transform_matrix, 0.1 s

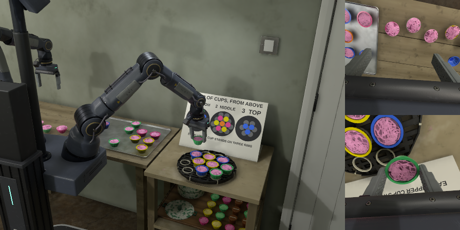R 421 -591 852, 17 -5 -98, 30 95 0, 59. L 411 251 1031, 0 0 -100, 0 100 0, 110. Base. Camera -1058 -902 1644, 87 27 -41, 30 -95 2
right matrix: -0.939 0.301 0.166 0.421 0.297 0.953 -0.050 -0.591 -0.173 0.002 -0.985 0.852; gripper: 0.059
left matrix: -1.000 0.000 -0.002 0.411 0.000 1.000 0.000 0.251 0.002 0.000 -1.000 1.031; gripper: 0.110
base: 0.000 0.000 0.000

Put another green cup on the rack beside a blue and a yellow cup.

right matrix: -0.935 0.314 0.166 0.419 0.308 0.949 -0.061 -0.625 -0.177 -0.006 -0.984 0.843; gripper: 0.056
left matrix: -1.000 0.000 -0.001 0.410 0.000 1.000 0.000 0.251 0.001 0.000 -1.000 1.031
